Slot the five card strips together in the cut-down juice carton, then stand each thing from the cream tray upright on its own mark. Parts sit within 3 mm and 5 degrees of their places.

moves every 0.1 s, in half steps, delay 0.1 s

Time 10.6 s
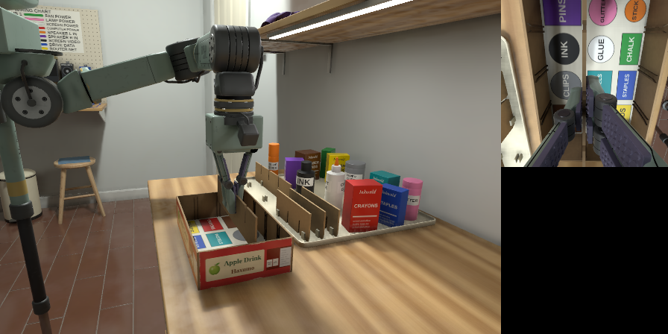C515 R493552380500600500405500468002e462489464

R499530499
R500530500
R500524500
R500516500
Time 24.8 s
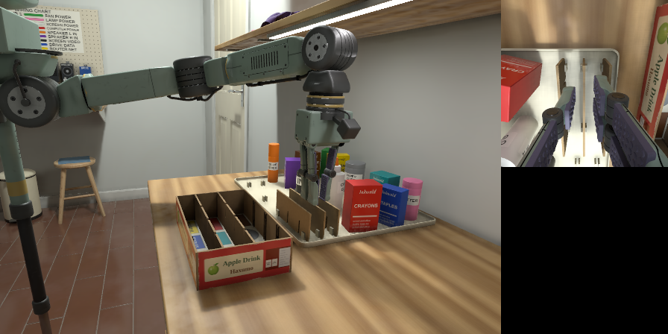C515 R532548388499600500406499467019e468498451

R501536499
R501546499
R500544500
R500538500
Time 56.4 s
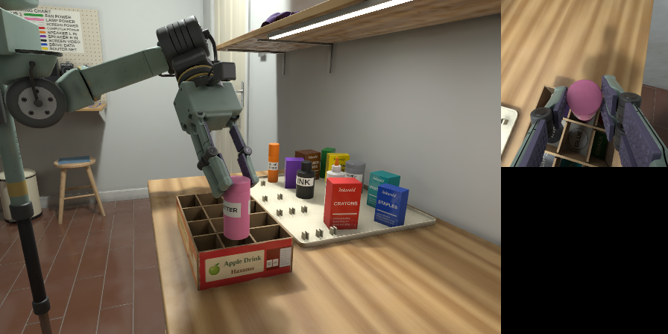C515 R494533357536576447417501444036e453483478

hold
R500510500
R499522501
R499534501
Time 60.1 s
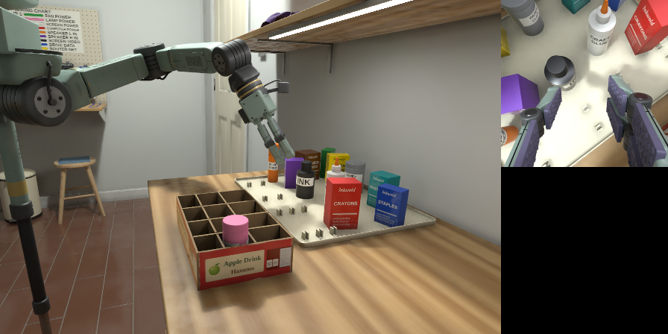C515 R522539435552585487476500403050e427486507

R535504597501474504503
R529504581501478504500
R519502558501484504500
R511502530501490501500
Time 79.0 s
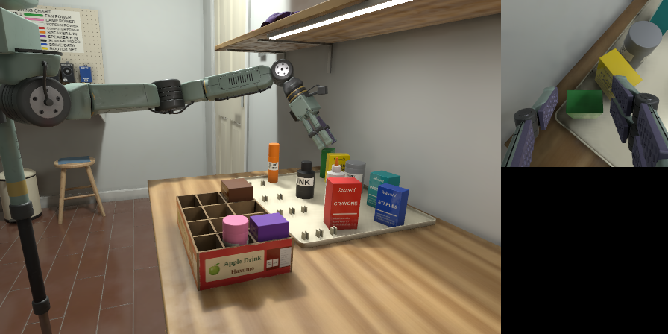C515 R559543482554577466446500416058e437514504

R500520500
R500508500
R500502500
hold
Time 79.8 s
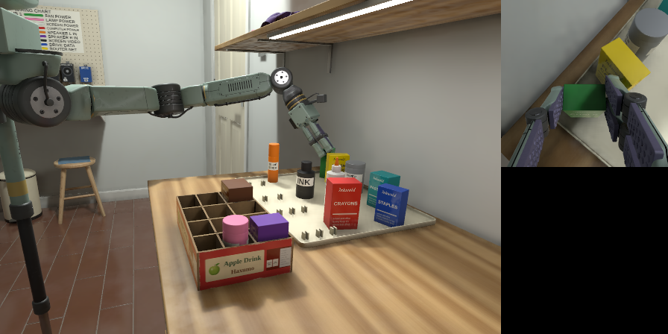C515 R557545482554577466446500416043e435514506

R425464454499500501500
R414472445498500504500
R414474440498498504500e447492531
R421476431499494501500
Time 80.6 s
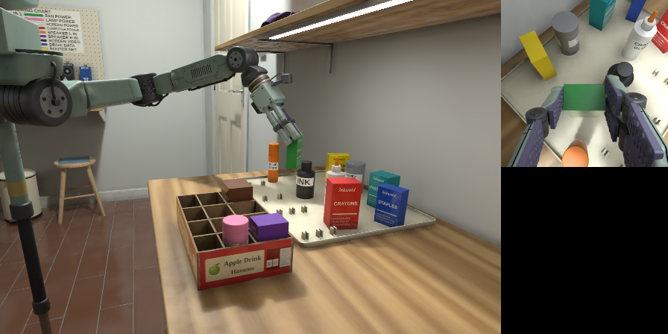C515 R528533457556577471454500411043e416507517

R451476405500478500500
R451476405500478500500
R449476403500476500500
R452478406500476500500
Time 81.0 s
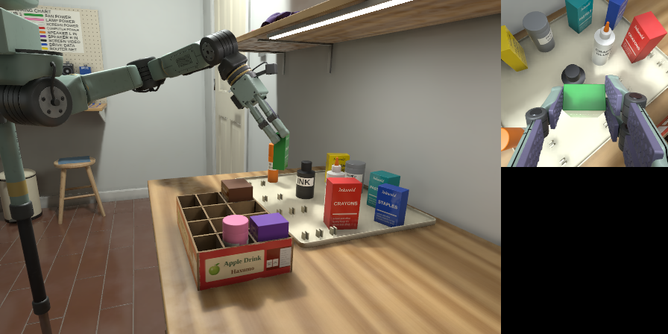C515 R516527434561577482472500404043e421491511

R452478404500476500500
R452476404499476501500e569460436
R452476406500476500500e582484430
R451478405500476500500e591496416
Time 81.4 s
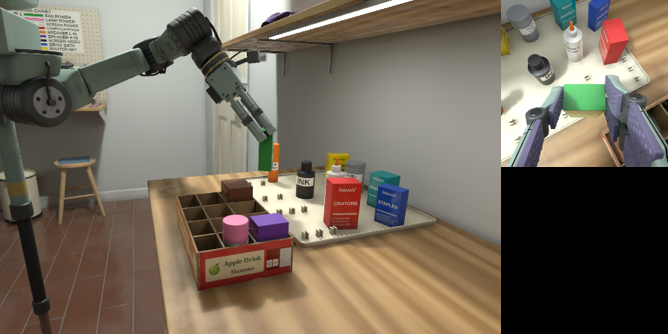C515 R507523416563577492488500401043e430482503

R449478403500474500500e584478402
R449484403500474500500
R451492405501476501500
R452510406501476501500
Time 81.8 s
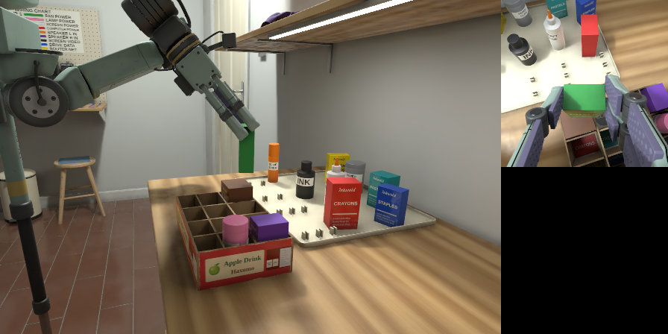C515 R495518392564577506509500400043e450475476

R452526406500476500500
R456542411499478501500
R460552418499480501500
R466550434500484500500
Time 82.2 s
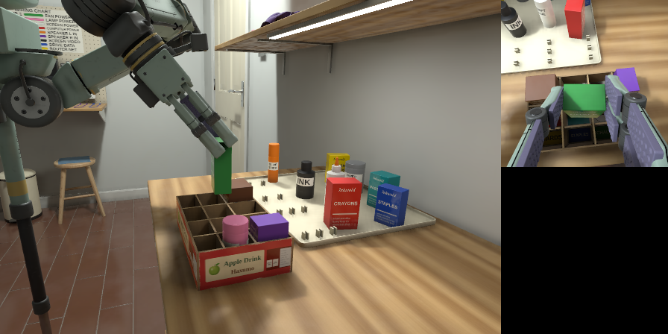C515 R485525373561577517526501403043e459471449

R472538450499488499500
R483518475
hold
R500500500500500500500
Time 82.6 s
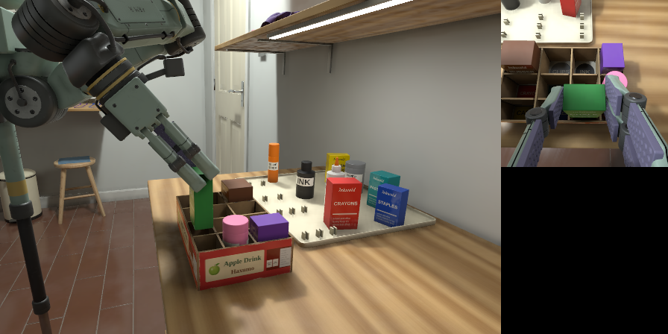C515 R480532364561577521533500406043e461473439

hold
hold
R500508500
R499520499501500499500
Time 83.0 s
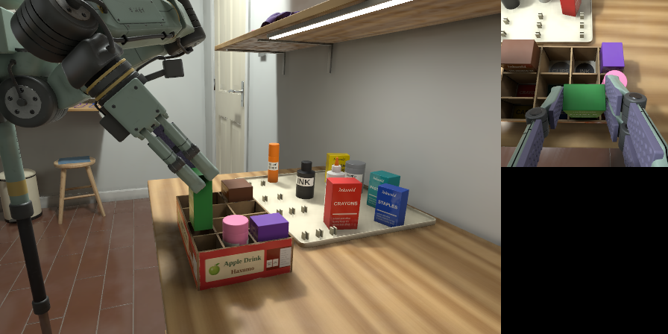C515 R480532364561577521533500406043e461473439

R499534499
R500542500
R500550500
R499550501
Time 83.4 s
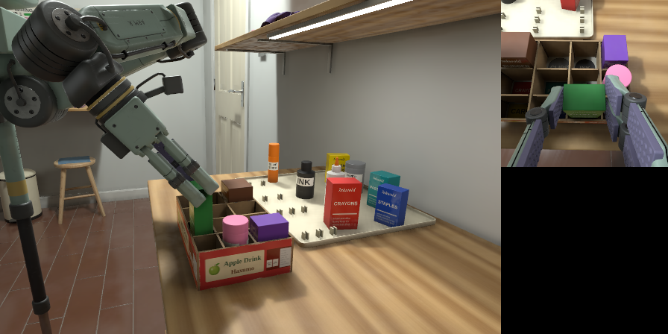C515 R480540364561576522533501406043e463477437

R500538500
R500524500
R500510500
hold
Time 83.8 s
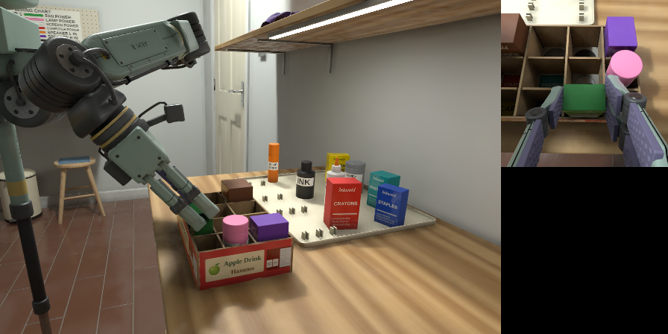C515 R480547364561576522533501406043e464479436

hold
R500502500500500500510
R500502500500500500507
hold
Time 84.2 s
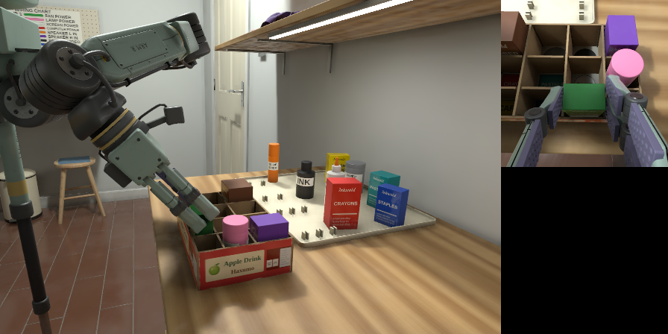C515 R480547364561576522533500406050e464479436

hold
R500494500
R500474500
R503450503500502500500
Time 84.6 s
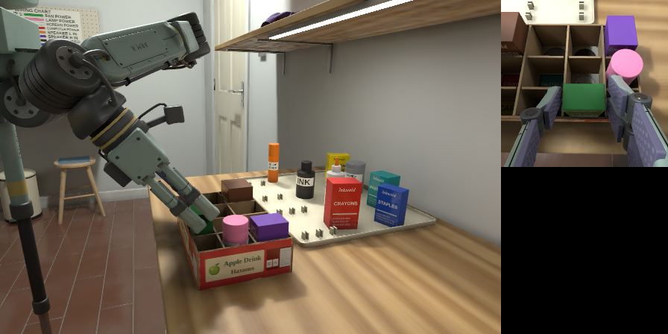C515 R480546364561576522533501406050e464479436

R513434518499504501500
R525434534498506504497
R543456558498512507497e483494592
R556486576498516507500e482514612
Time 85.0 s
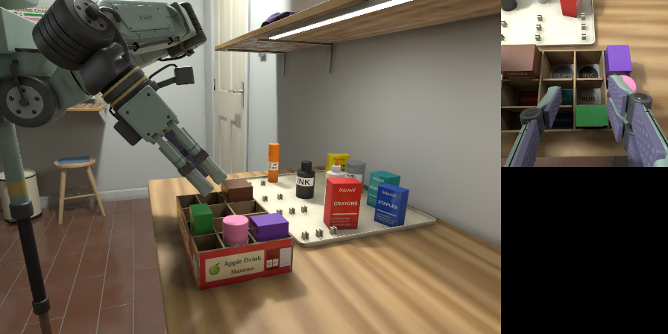C515 R484533369560578518529500404049e461473444

R567502588498518507500
R566508586498518507500e476542615
R564508587499516508500e474550606
R565508589499516508500
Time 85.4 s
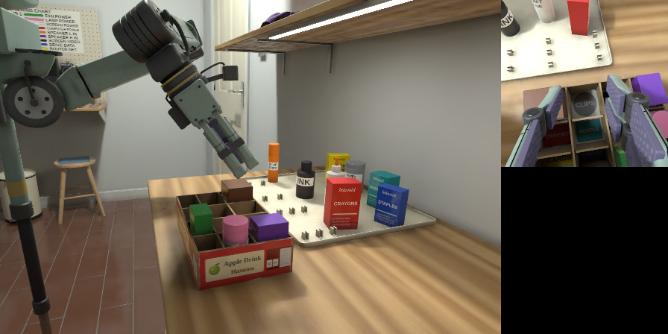C515 R498533388557581510516500401047e456479469

R566508586499518508497
R566508586499518508500
R565508589499518508500
R564508587499518508500
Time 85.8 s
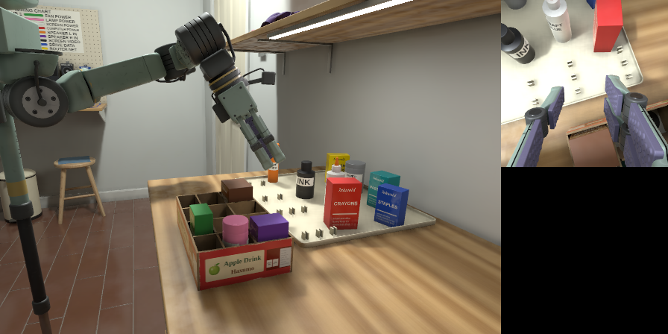C515 R512535407552585502503500400044e448487488

R564508587499518508500
R563508586501518507500
R561508584501516507500
R559506579501516507497
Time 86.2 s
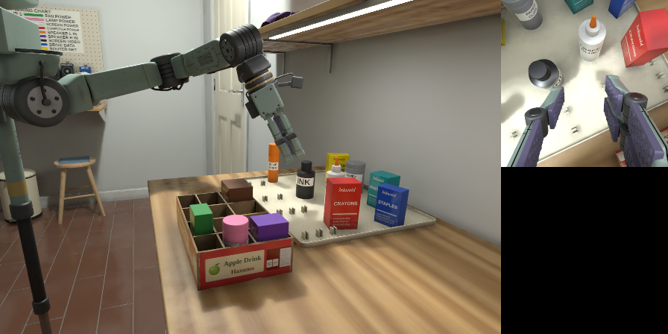C515 R527537428545589495488500401044e441495499

R547506565501514507500
R535504549501510504500
R517502522
R507500507
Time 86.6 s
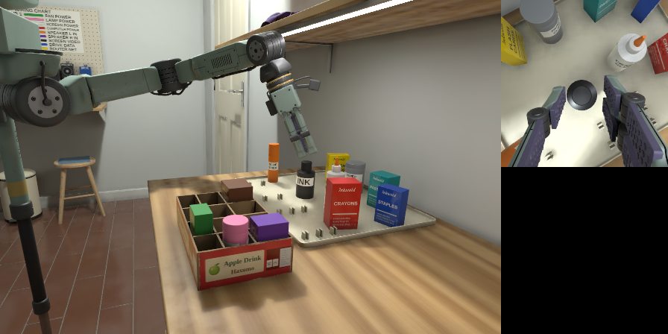C515 R535538439541591491481499402041e440498500

R500500500
hold
hold
hold
R499520499
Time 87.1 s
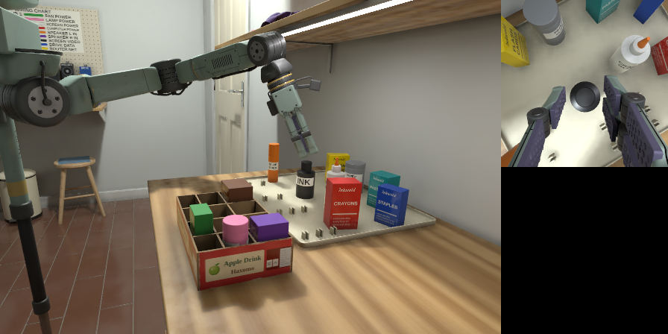C515 R535538439541591492481500402041e440498500

R499540499
R499544499
R500532500500500500474
R499520499
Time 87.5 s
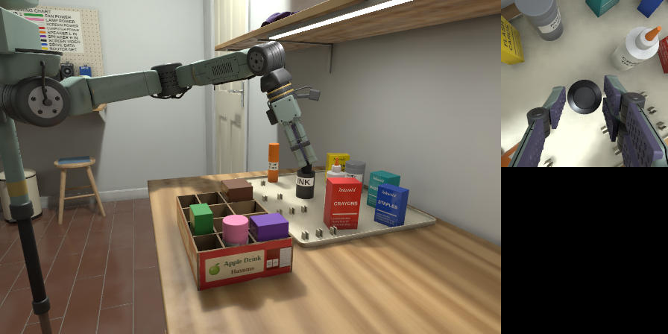C515 R535545438541591492481500402041e440501500

hold
hold
R500500500
hold
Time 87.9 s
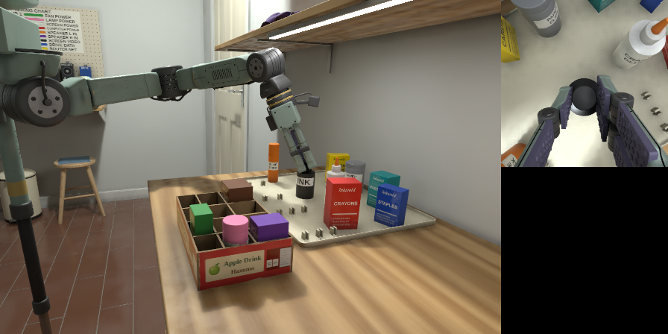C515 R535546438541591492481500402025e440502501

hold
hold
hold
R496478490500504500500
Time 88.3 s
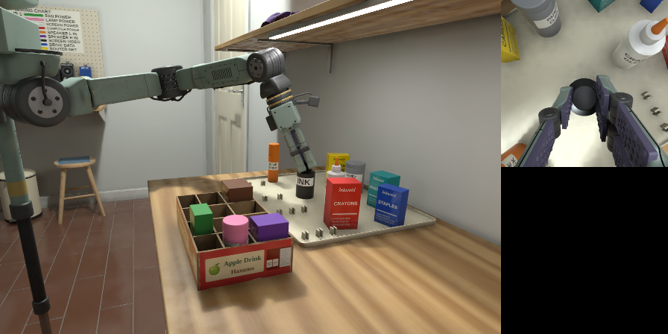C515 R535546438541591492481500402025e440502501

R490458477500510500500
R476450452500522500500
R466458431500532500500
R464464423500536500500
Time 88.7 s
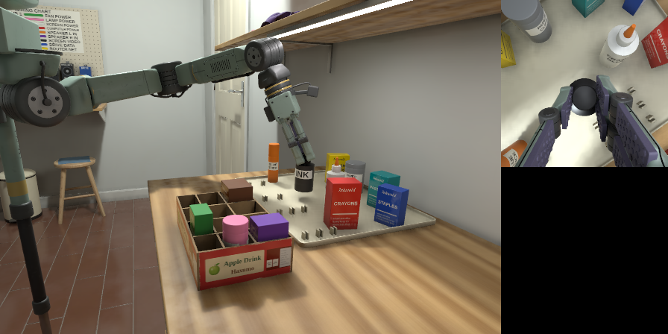C515 R531539431540591487470500405025e441498499

R461470417500538500500
R461476420500538500500
R460478418500538500500
R461480417500538500500e524508476
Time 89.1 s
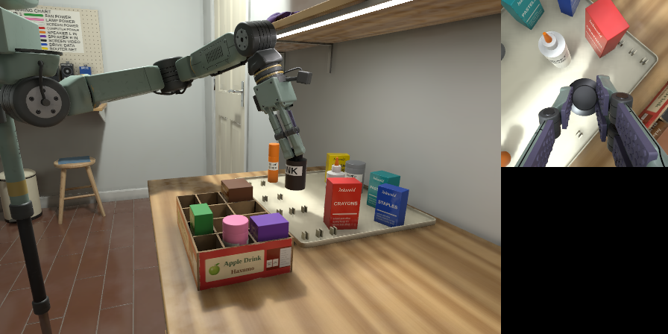C515 R523533414535591477445500417025e445497495

R460482418499538501500
R461484420499538501500
R461484420500538500500
R461482420500536500500
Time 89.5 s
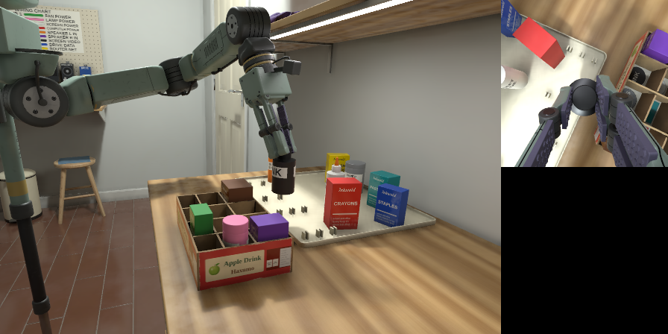C515 R514529396527591468423500436025e451497487

R461484420500536500500
R461492420500538500500
R463504426500536500500
R473520449499524501500
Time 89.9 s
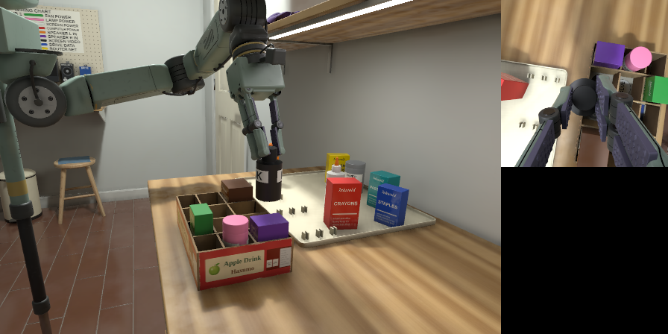C515 R506527378517591462409500460025e457497478

R487530474499512501500
R496522493
R499508499
hold
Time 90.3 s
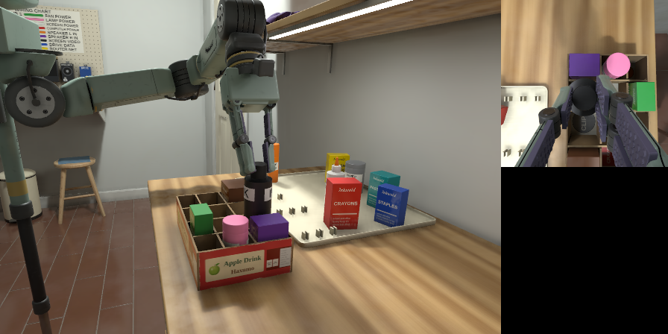C515 R503531373513591460405500468025e459500476

hold
hold
R500510500499500499500
R500522500
R501534501
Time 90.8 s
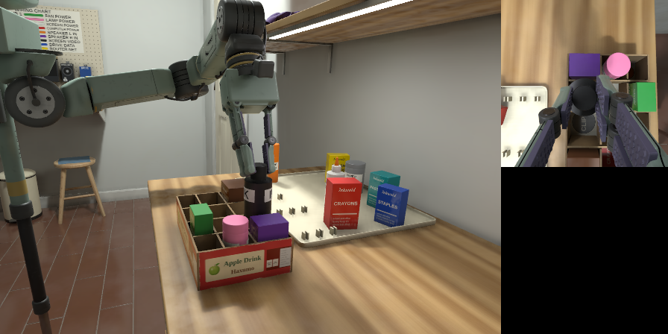C515 R503532373514591460405500467025e459501477

R501542501
R500550500
R500550500
R499538501
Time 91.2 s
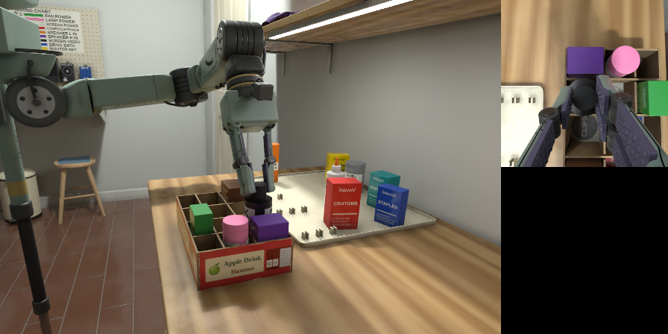C515 R503542373514591460405500467025e458507478

R499520501
R500510500
hold
R500502500
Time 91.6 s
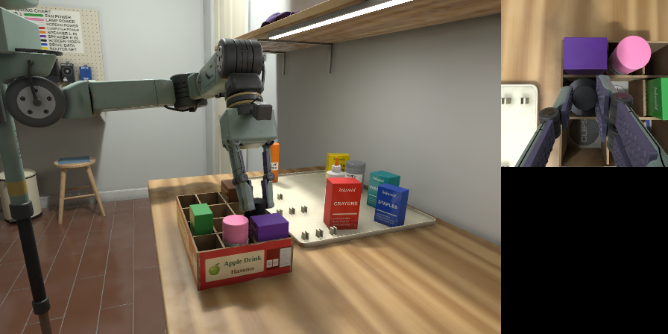C515 R503547373514591460405500467025e458508479

hold
R500502500500500500510
R500502500500500500507
hold
hold
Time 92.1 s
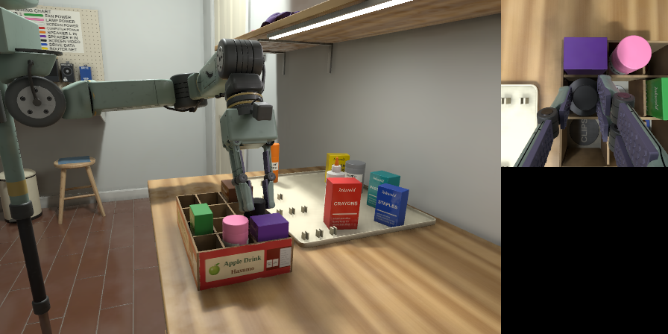C515 R503547373514591460405500467032e458508479

R500496500
R503474500
R508454503499498499500
R526454512496492498500
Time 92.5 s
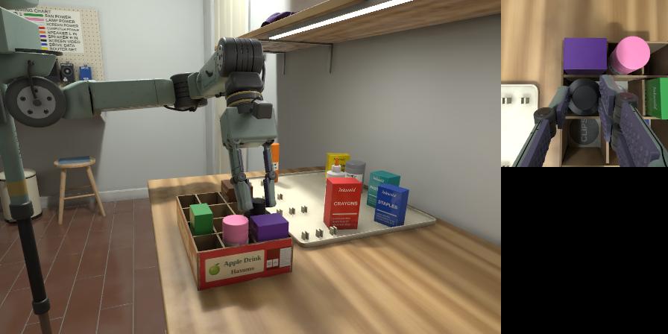C515 R504543373514590460405500467032e458506478

R551468522492486497506
R577482533490482495500
R597490543488478495508
R604492545486476493500
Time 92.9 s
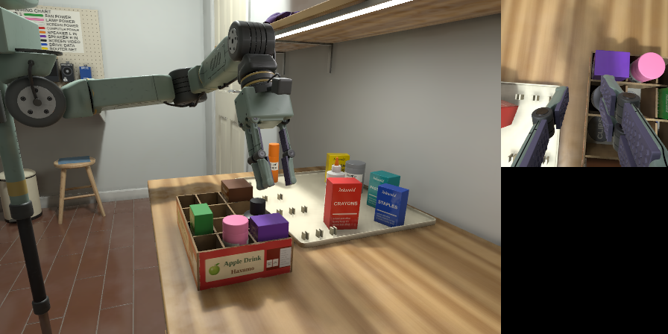C515 R516537379521588456410500457039e457506480

R606494545485480492500e500526503
R607492542485486489500e503526497
R605492540485490489500e510526491
R607492539484494488500
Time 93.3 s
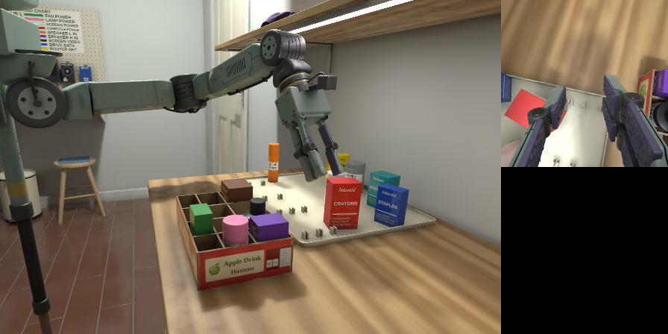C515 R539535388531581450416499446040e458511479

R608498538487496488503
R607508539495494494500
R600516537503492500500
R576522529511492506500
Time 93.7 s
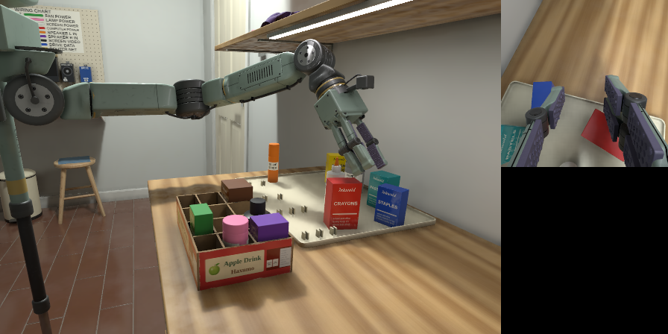C515 R559535396536576446417499444043e461513473

R550528520516492509500
R526518509512494505500
hold
hold
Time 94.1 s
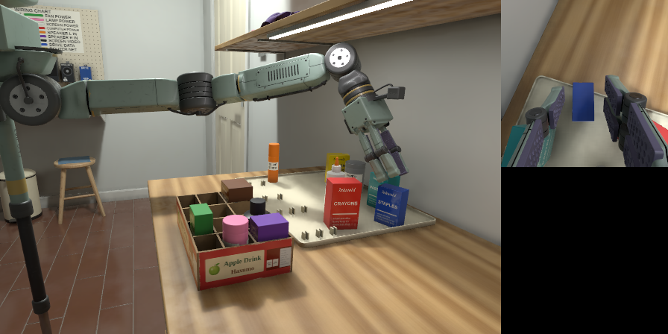C515 R572540401534582454420499440043e467508459

hold
hold
hold
R500518500
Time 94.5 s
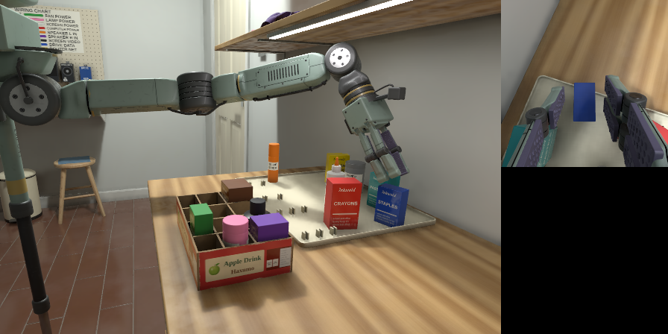C515 R571540400535582454421500439043e467508459

R500536500
R501540499
R500528497500500500474
R499516499
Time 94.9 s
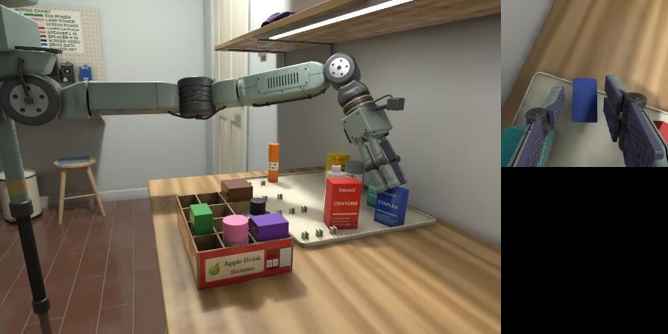C515 R572546400535582454421500439043e467511460

hold
hold
hold
hold
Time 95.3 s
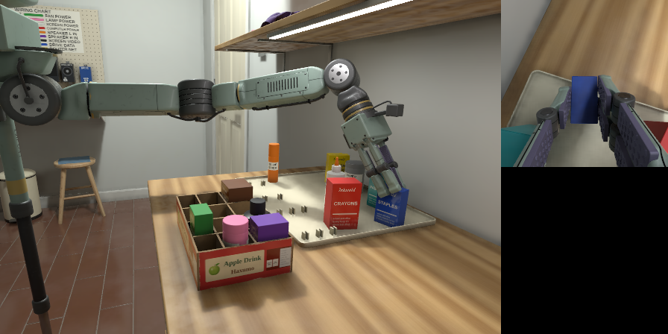C515 R571548400535582454421500439028e466512460

hold
hold
R499480499
R495460494
